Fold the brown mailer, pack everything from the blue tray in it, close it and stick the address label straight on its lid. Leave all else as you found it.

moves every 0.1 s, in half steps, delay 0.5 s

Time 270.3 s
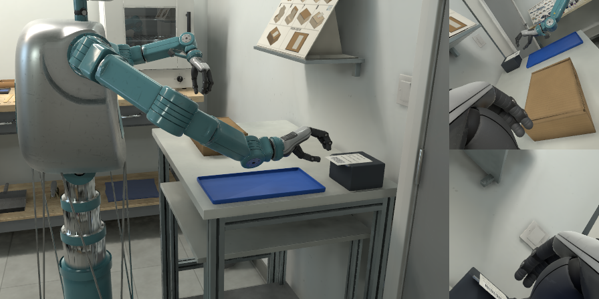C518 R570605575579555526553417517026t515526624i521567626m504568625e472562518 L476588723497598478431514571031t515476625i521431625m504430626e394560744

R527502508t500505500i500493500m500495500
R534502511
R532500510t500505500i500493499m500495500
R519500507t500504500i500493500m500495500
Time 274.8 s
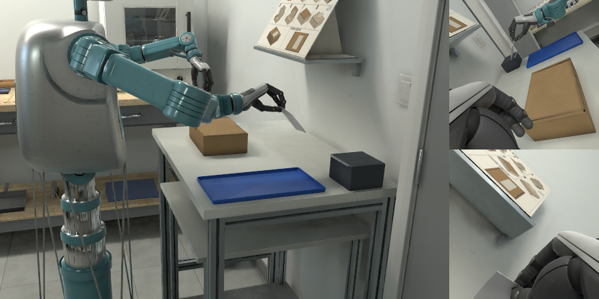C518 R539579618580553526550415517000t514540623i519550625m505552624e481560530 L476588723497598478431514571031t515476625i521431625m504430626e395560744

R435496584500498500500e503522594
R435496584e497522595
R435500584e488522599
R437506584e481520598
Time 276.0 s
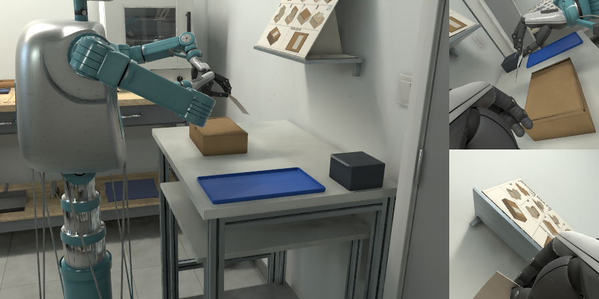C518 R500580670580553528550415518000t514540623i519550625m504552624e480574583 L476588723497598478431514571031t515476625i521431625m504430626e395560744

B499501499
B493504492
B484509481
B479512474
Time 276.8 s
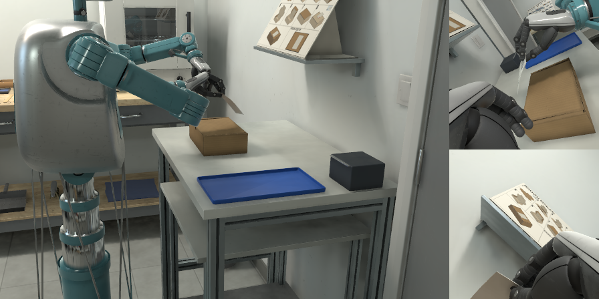C518 R496581674580553527550415517000t515540623i521550625m504553624e475575590 L476588722497598478432514572031t515476625i521431625m504430626e394560744

hold
hold
hold
hold
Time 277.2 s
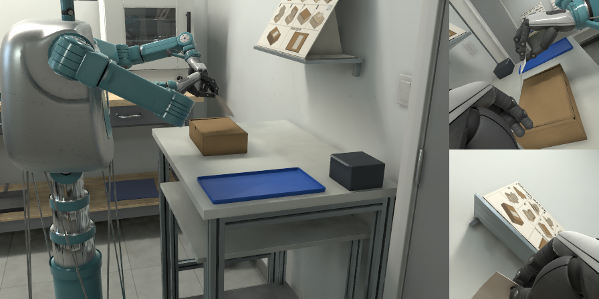C518 R491581669582553523551415514000t515540623i521550625m504553624e466575586 L474588718496598478435514575031t515476625i521431625m504430626e394560745

hold
hold
hold
R500508500504502501500
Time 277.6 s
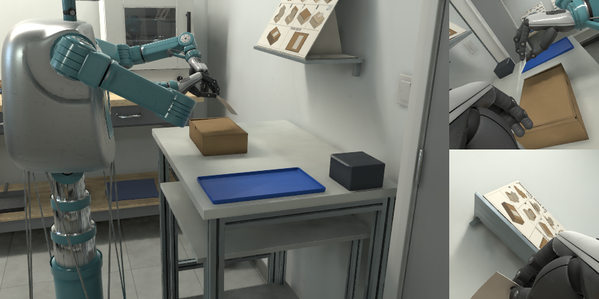C518 R491580669582553523551415515000t515540623i521550625m504553624e466575586 L474588718496598478435514575031t515476625i521431625m504430626e394560745

R500518500508502503500 L505502495502502500500
R500530498513504504500 L528508468510512501500
R499536496517504504500 L556514440520522501500
R495540497515504504500 L570518426524528501500
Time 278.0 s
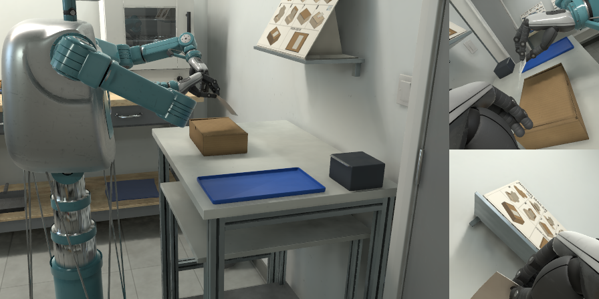C518 R491581669582553523551415515000t515540623i521550625m504553624e466575586 L474588718496598478435514575031t515476625i521431625m504430626e394560745

R489538495510502503500e473538494 L570518424524530501500
R481534495e473538492 L568518424526530500500
R477532493e475536491 L566518422526526500500
R479532493t505515494m500496498e473534492 L551520420524520501500
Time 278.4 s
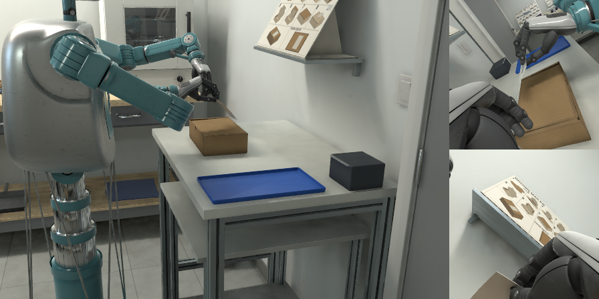C518 R491585669581553525553416507000t515540623i521550625m504553624e465578586 L478589714495598483440510579031t515476625i521431625m504430626e398560743

R481534495 L535522420520514501500
R483536496 L525520422518510501500
R485536496 L522522424516510500500
R492532497 L515534449512506500500
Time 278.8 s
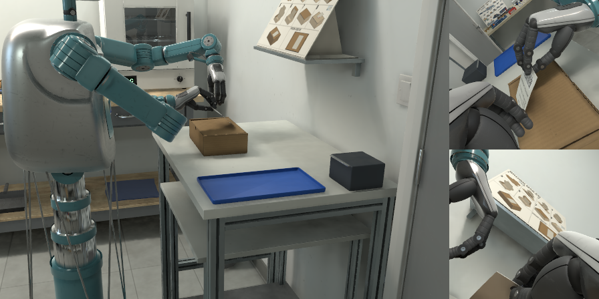C518 R488594668581552528554416501000t515540623i521550625m504553624e458587585 L495594696492600506461492591031t515476625i521431625m504430626e423557726

R496522499 L507542479
R498512500 L501536496
L500526500
L500520500
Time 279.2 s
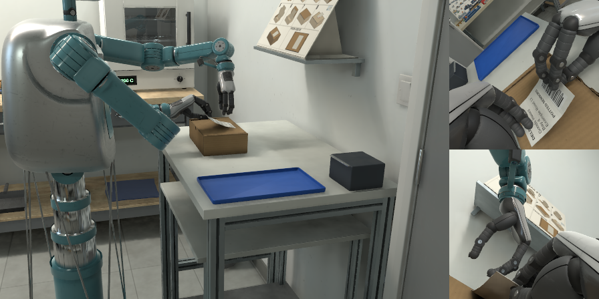C518 R484600667581552527554416501000t515540623i521550625m504553624e454591584 L500598682492598519469479593031t515476625i521431625m504430626e431555716

L500522502
Lm500499500
L499518506i500496501
Li500495502
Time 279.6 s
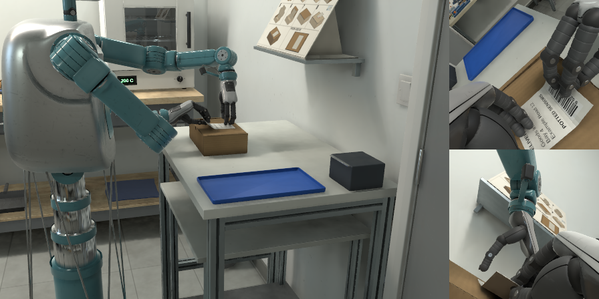C518 R484604667581552527554416501000t515540623i521550625m504553624e452593583 L502605677492597523470476592031t515476625i521431625m504430626e434558709

Li500494502m500496502
Rt504511496i499490496m500497499 Li500493502
Rt501504499i500497499m500499500 Li500492502m500495502
Rt500499500i500501500m500501500 Li500491502
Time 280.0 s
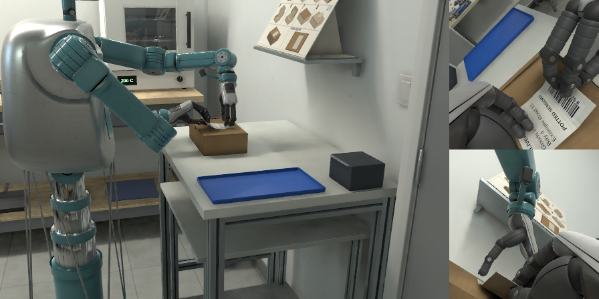C518 R483604667581552528554416501000t515540623i521550625m504553624e452593583 L502606676493597522470477593027t515476625i521434624m504433624e434559709

Rt500499500i500501500m500501500 Lm500495502
Rt500498500i500502500m500502500 Li500490502m500494502
Rt500497500i500502500m500503500 Li500489502
Rt500493500i500507500m500506500
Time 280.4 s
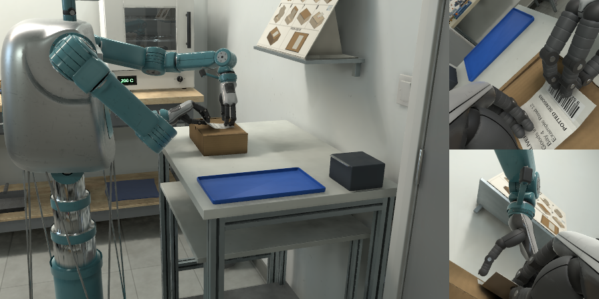C518 R483604667581552528554416501000t515540623i521550625m504553625e452593583 L502606676493597522470477593027t515476624i521435625m504433624e434559709

Rt501486500i500514500m500512500 Li500489502m500494502
Rt501483500i500514500m500511500 Li500488502
Rt501485500i500511500
Rt501489500 Li500487502m500494503
